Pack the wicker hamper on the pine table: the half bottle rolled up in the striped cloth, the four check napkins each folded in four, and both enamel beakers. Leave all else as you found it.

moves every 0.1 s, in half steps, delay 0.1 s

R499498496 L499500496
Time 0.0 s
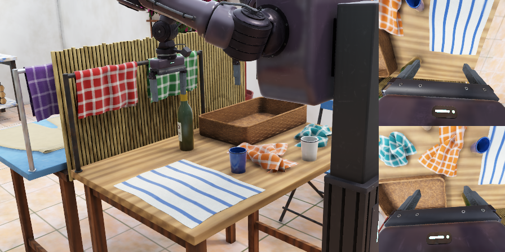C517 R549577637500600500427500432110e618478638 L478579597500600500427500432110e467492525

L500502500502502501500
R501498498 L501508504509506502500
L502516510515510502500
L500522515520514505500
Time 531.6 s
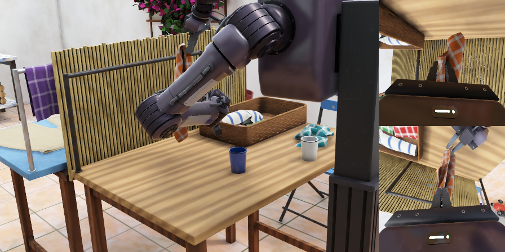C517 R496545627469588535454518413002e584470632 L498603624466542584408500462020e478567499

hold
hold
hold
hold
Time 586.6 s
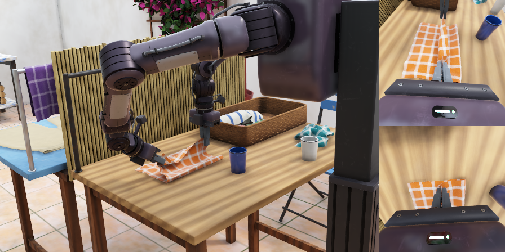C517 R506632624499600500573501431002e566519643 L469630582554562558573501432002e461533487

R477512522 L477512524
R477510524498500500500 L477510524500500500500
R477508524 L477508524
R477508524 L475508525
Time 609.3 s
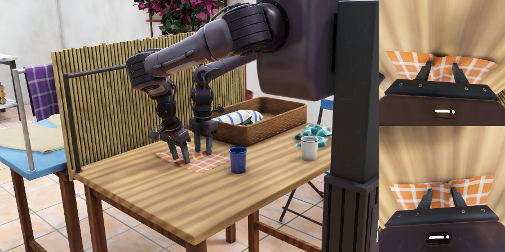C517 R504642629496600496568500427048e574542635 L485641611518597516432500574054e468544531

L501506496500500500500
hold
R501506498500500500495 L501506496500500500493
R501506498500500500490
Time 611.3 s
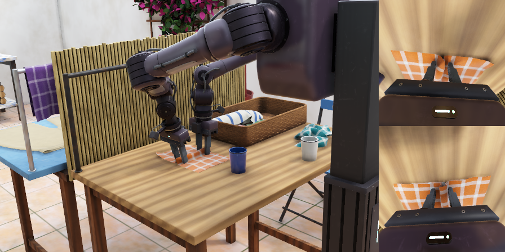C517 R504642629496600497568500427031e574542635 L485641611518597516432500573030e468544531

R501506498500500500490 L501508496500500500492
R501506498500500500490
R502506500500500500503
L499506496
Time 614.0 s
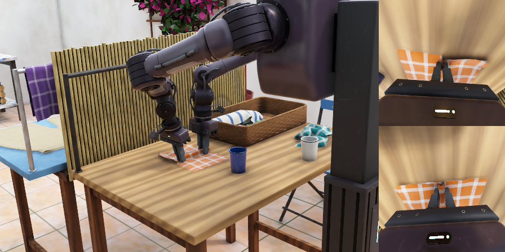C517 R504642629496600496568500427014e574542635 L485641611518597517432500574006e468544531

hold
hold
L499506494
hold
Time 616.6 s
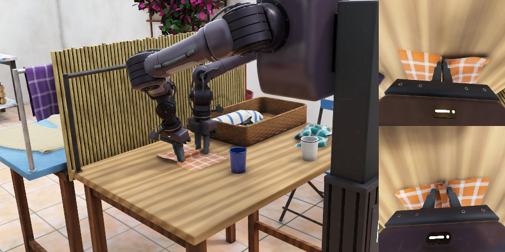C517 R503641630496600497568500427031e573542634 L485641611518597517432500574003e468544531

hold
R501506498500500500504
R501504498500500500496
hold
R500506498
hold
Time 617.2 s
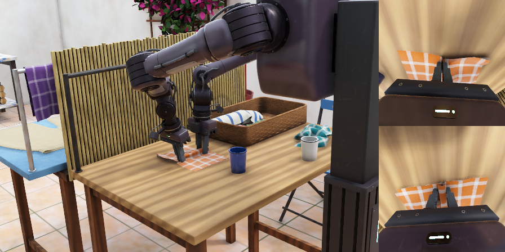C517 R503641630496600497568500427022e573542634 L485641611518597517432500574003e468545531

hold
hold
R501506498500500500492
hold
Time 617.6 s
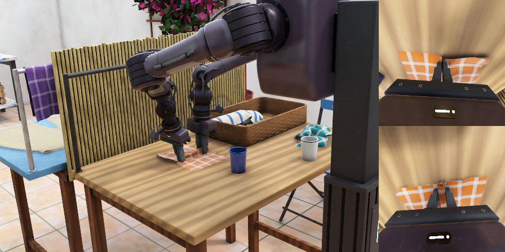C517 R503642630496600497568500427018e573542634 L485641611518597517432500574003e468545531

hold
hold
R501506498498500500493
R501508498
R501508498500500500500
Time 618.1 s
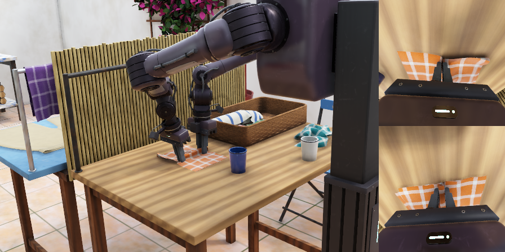C517 R503642630496600496568500427014e573542634 L485641611518597517432500574003e468545531

R501506498
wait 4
R501500498
R501494498
R500490498
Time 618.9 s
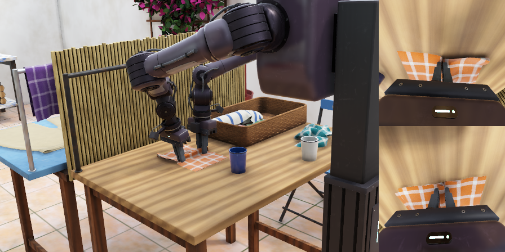C517 R503641630496600497568500427014e573542634 L485641611518597517432500574003e468545531

R500490498
R500494498
R500498498500500500510
R498498500
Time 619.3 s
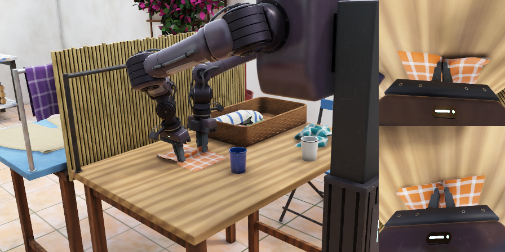C517 R503640630496600497568500427014e574542635 L485641611518597517432500574003e468544531

R497500503500500500520
R495500503
R495500503
hold
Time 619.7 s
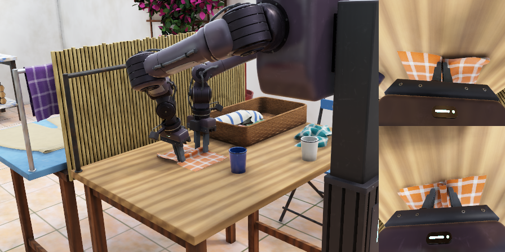C517 R503640631496600496568500427034e573541634 L485641611518597517432500574003e468544531

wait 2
R500500498
R500504498
R500508498
R500508498
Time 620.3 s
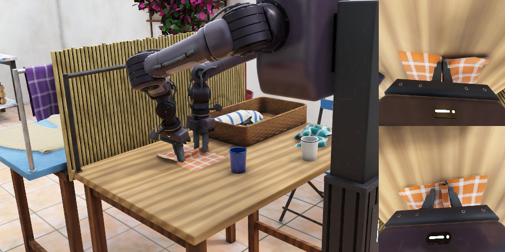C517 R502640631496600496568500427034e572542634 L485641611518597517432500574003e468544531

R500506498
R501506498
R501508498
R500510498
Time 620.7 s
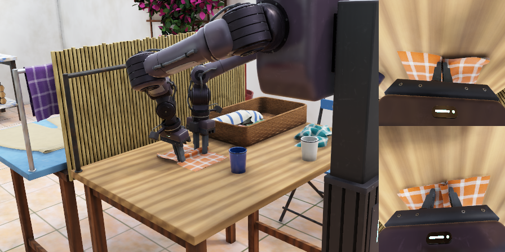C517 R502641632496600496568500427034e572542634 L485641611518597517432500574003e468544531

R501508498500500500492
R501508498
hold
R501506498
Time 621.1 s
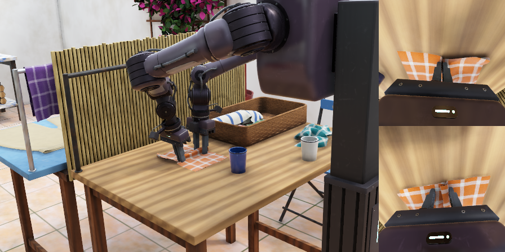C517 R502642632496600497568500427034e572542633 L485641611518597517432500574003e468544531

R501506498500500500504
hold
R501506498500500500495
hold
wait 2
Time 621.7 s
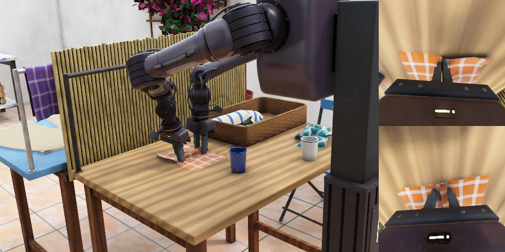C517 R502641631496600497568500427024e572542633 L485641611518597517432500574003e468545531

hold
hold
R502504500500500500493
hold
R500506500
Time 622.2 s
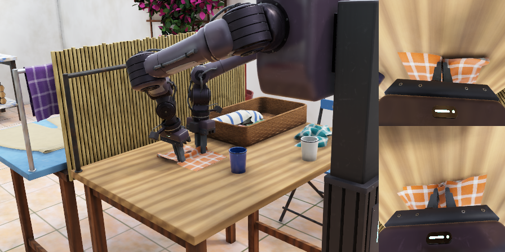C517 R502641631496600497568500427016e572542633 L485641611518597517432500574003e468545531

hold
R500506500500500500494
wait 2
R502506500
R502506500500500500495
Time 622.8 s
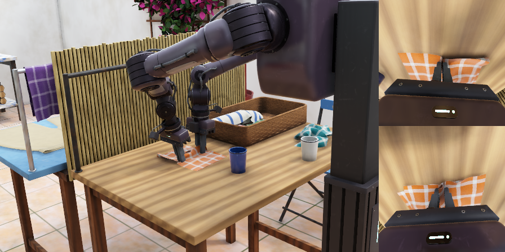C517 R502641631496600497568500427012e572542633 L485641611518597517432500574003e468545531

hold
R500506500500502500503
hold
R502506500500500500495
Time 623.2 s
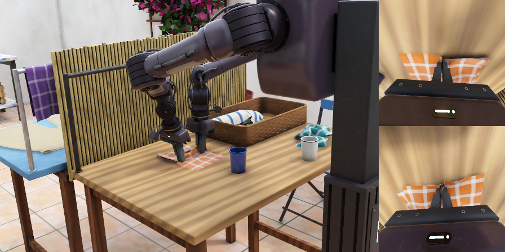C517 R502641631496600496568500427006e572542633 L485641611518597517432500574003e468545531

hold
hold
hold
hold
hold
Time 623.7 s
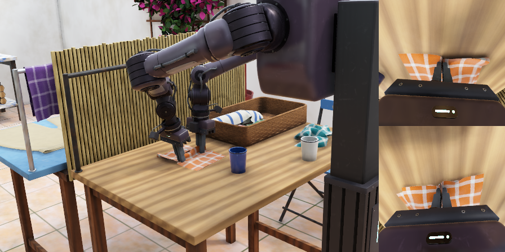C517 R502642631496600496568500427003e572542633 L485641611518597517432500574003e468545531

hold
R500508500
hold
hold
R501498498 L499498496
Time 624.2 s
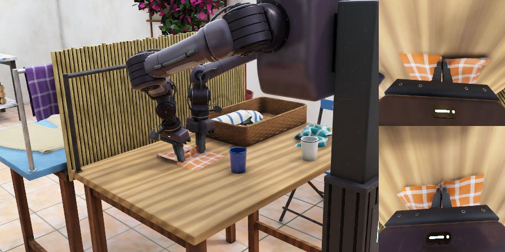C517 R502642631496600496568500427003e571542633 L485641611518597517432500574003e468545531

R501486498 L499486496
R502468500 L500468498
R503454495 L500452498
R503448495 L500446498
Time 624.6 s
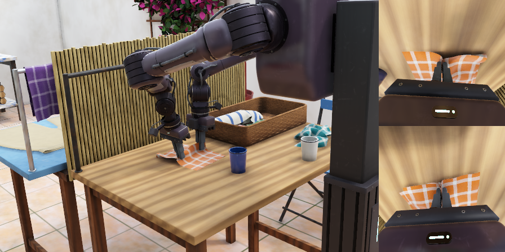C517 R502637632496600496568500427003e573541635 L484637611518597517432500573003e467543530

R503448495 L500446498500498500500
R503450497502500501500 L500448500
R503450497 L500448502500500502500
R503450495502500501500e502468510 L500448502503500503500
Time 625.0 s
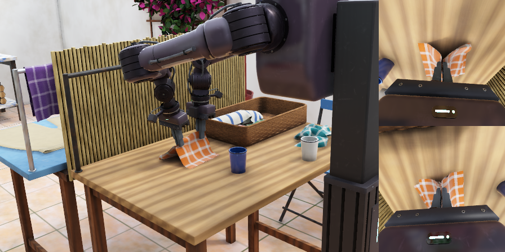C517 R503626631495600498568502427003e576536638 L484625611518597517432500573003e465538528

R503448497504500501500e501454510 L498448500505500503500
R503450497505500503500e501454510 L500448500505500503500
R503450497505500503500e504454509 L500448502505500503500
R507450502505500503500e506454509 L503450505505500503500
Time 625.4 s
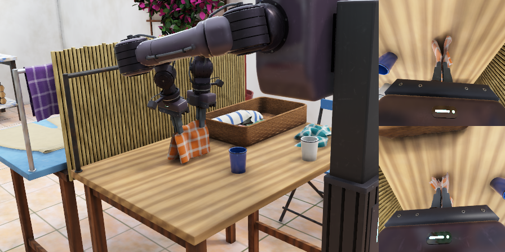C517 R503614631493600501568505427003e577527641 L484613612515597520432495573003e463534526

R508452506507500502500e508452506 L506452509505500505500e497474505
R509454512507500504500e514450505 L508452514507500504500e500476506
R511454518507500504500e518452508 L511452518507502504500
R513456519507500504500e522452507 L514454521508500506500
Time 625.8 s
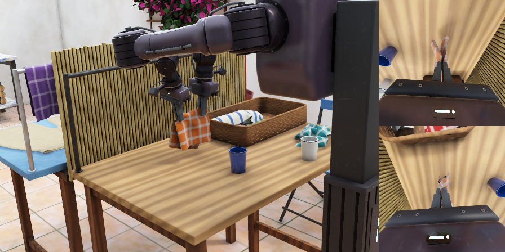C517 R505604634490599506568511427003e580516643 L486602615512596525432490573003e462529526

R514456521508500506500e524456506 L514456521508500506500
R514456523508500506500e526462506 L514458523508500506500
R517460525507502504500e529474507 L515462525508500506500
R520470528507502504500 L520470528507500504500
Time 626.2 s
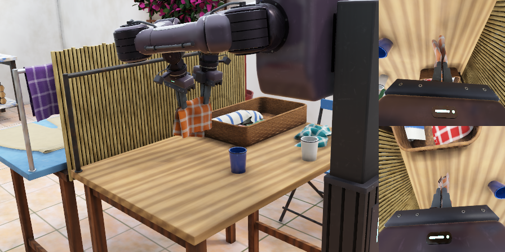C517 R508594639486598511567518428003e586506645 L489593621507595530433482572003e462525529

R523480531507500504500 L524478531507500504500
R529488534505500503500 L527488534507500502500
R532494537505500503500 L530494536507500502500
R530498538505500503500 L532498537505502503500
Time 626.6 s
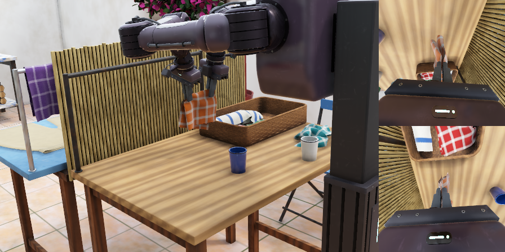C517 R514590647483597515566523428003e594504647 L494589629505594535433477571003e465523535

R530498538505500503500 L532500537505502503500
R532498537505500503500 L532498537505500503500
R532498537505500503500 L532498537505500503500
R532498537505500503500e540498504 L532498537507500502500
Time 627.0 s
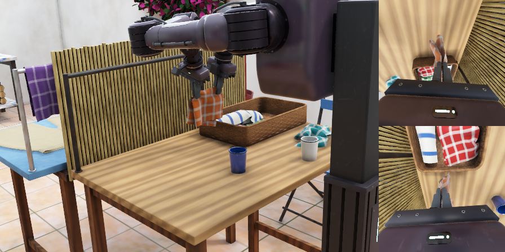C517 R521590656481596519565527429003e604504649 L502589638503593538434474571003e470523543

R532498537505500503500 L532498537507500502500
R530498538505500503500 L532498537505500503500
R533500539505500503500 L532498537505500503500
R533500539505500505500 L532500537507500502500
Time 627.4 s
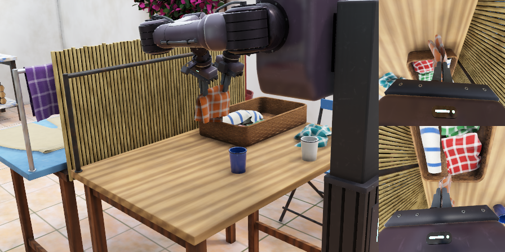C517 R528590665479595522565531430003e613505650 L509589647502591541435470570003e476523550

R530502538505502505500 L532502537507500502500
R530504538505502503500 L530504538505500503500
R528508538504500501500 L528508536505502503500
R528512536504500501500 L528512536
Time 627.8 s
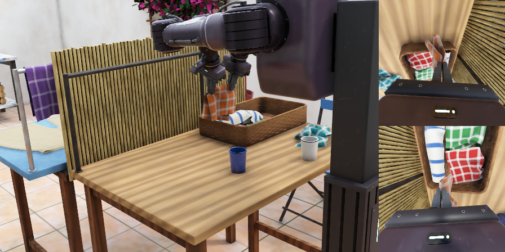C517 R535591675476594525563535431003e622507650 L516590656500590545436466569003e484524557

R528514536 L528514536504500501500e548496535
R528516538502500501500 L530514536505500503500e550498533
R530516538505500503500 L528514536
R528514536 L527514534504500501500
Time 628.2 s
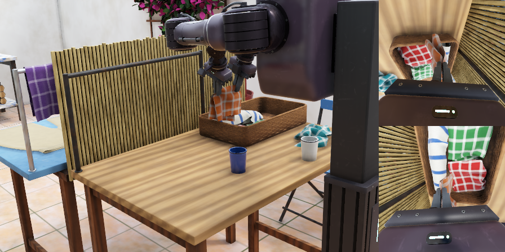C517 R542595684475593527563537432003e627509649 L522593666499588547437463568003e493524564

R525514533504502501500 L525514533504500501500
R519510526 L519510524
R513506517502500501500 L512506515502500501500
R506502507 L505502505
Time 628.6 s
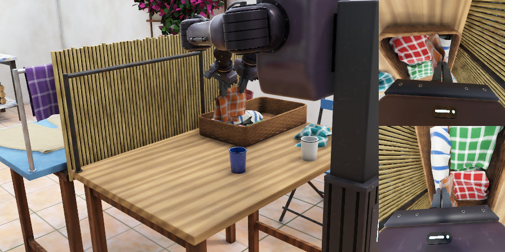C517 R547598691475592530562539432003e631511648 L527597673499588548437462568003e503525569

hold
hold
hold
hold
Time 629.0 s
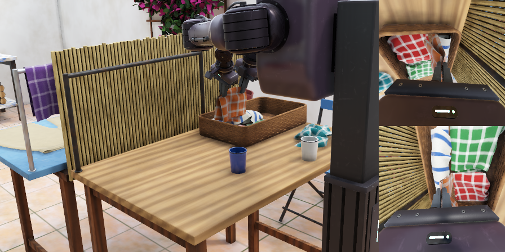C517 R547599692474592530562539433003e632512648 L528597673498587549437461567003e505526569

hold
L501498496
hold
hold
hold
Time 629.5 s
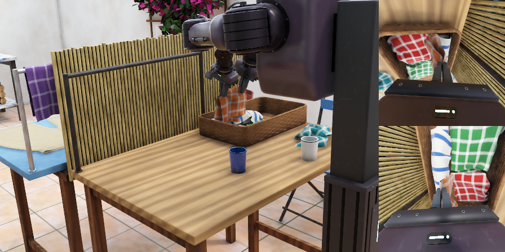C517 R547599692474592530562539432003e632512648 L528597674498587549437461567003e505526569

hold
hold
Le508522500
Le510536499
R501498496 Le510536498
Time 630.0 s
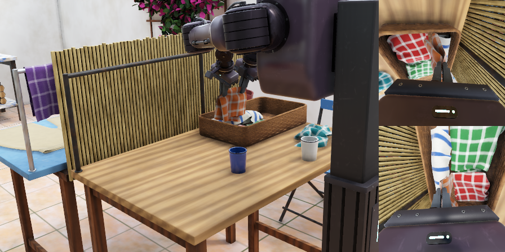C517 R547599692474592530562539432003e632511648 L528597674498587549437461567003e505527569

L501498496e512532499
Le514532498
Le514528498
R500500498 L500502498
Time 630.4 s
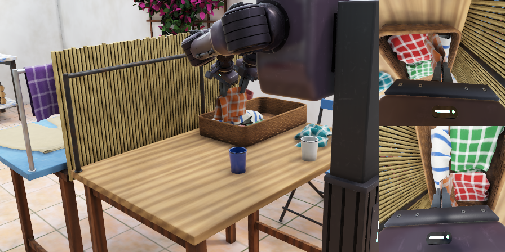C517 R547599692474592530562539433003e632512648 L528597674498588548437461567003e505535568

R498506500 L498506500502500501500
R497512505 L499512502504502501500
R496518507502500501500 L498518507
R496522507 L496520509504500501500
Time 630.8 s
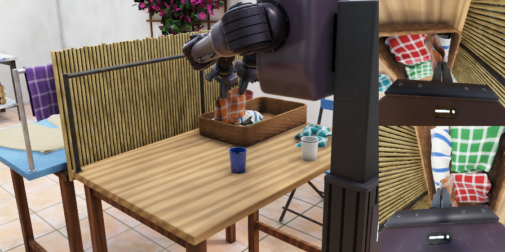C517 R547601693474592530562540433003e631512648 L527599675498587550438460567003e506538567

R496522507502500501500 L496520507504500501500
R497522503 L497522503
R500524500502500501500 L500524500502502500500
R503522497 L505524495
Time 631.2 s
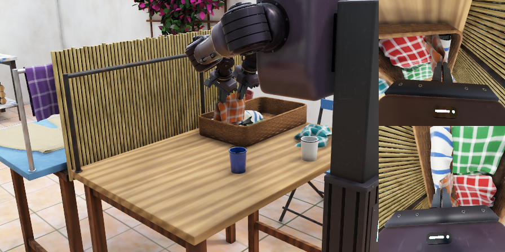C517 R546607695474591531562541433003e630514649 L527605677498586551438459567003e508539568

R506522492 L508522490502500500500
R508522490498500500500 L509522487
R509522487 L509522485500500498500
R512522484498500499500 L510520483498500499500
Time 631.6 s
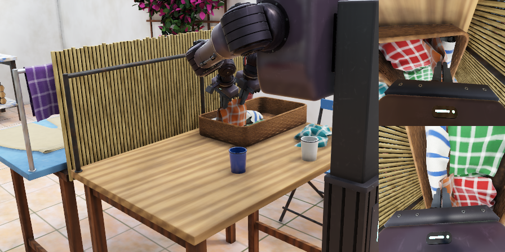C517 R547612694473591531562541433003e630516649 L528611676499586552438459567003e508543566

R512520482 L512520482498500499500
R514518482499500496500e496502499 L513520480497500497500
R515518480497500497500e496498501 L515518478497500497500
R513516480497500497500e498502500 L515516478497500497500
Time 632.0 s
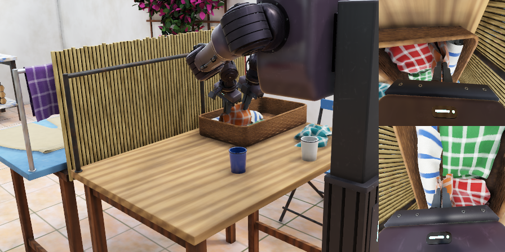C517 R551617690475592529563539432003e631518649 L531615673501587550437461568003e508546565

R515516480497500497500 L515516480497500497500
R515516480497500497500 L515516480497500497500
R516516481497500497500 L515516480
R516516481497500497500 L515518478497500497500
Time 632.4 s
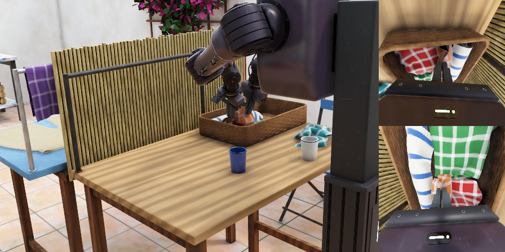C517 R554621686477594527564535431003e631518649 L535620669502588548436465569003e508549564

R517516479497500497500 L515516478497500497500
R517516479497500497500 L515514480497500497500e511516495
R517516479495500495500 L517514479495500495500e515516496
R517514477495500495500 L519516477495500495500
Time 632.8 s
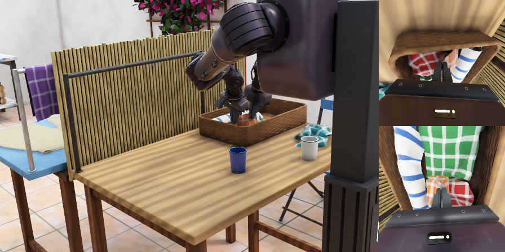C517 R557625683480595524565532430003e633519648 L538623665505589545435468569003e507552562

R517514477495500495500 L519516477495500495500
R517512479494500493500 L517514477494500493500
R517512479494500493500 L517512477494500493500
R517512477494500493500 L517512477495500495500
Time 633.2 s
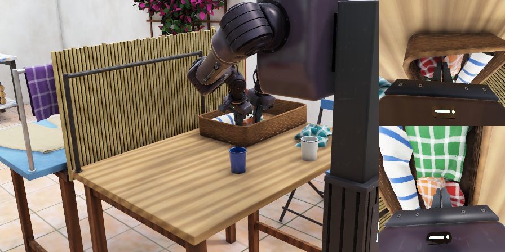C517 R561629678484597520566525429003e633520648 L542627660509591541434474571003e509555561

R517512477493500496500 L517512477495500495500
R513510480495500495500 L515510480495500495500
R511506485497500497500 L511508485495500495500
R506502490498500499500 L506504490
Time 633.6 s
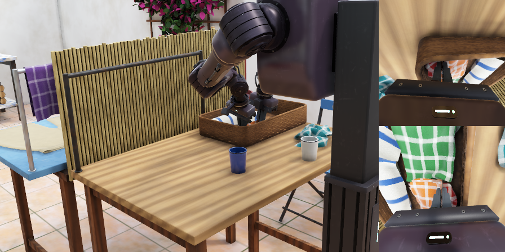C517 R565631674488598516567520428003e633521648 L546630657512592537433480572003e509557560

L502500493
R501498498
hold
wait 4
Le501486510
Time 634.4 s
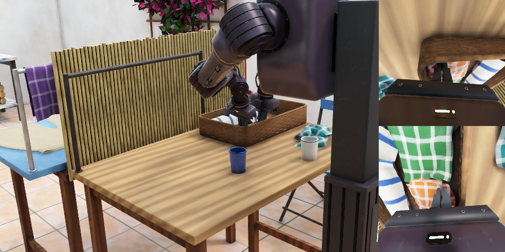C517 R565632674488598515567519428003e633521648 L546631656513592536433481572003e510558560

Le499478513
R501500498500500498500 L499498496
R503504495497500495500 L502502493497502497500
R504506493497500495500 L504504493494502493500
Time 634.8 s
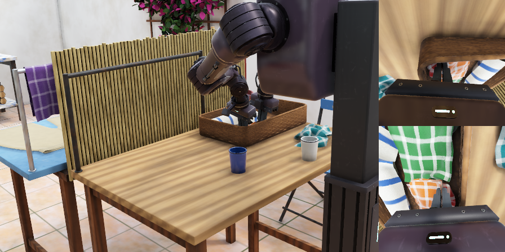C517 R565632674489598515567519428003e633521648 L546631656513592536433481572003e509555561

R501502496497500497500 Le509486512
Le503482512
R501498496500500500510 L499498496500500500510e503480512
R501498496500500498504 L500498494500500498505e505482511
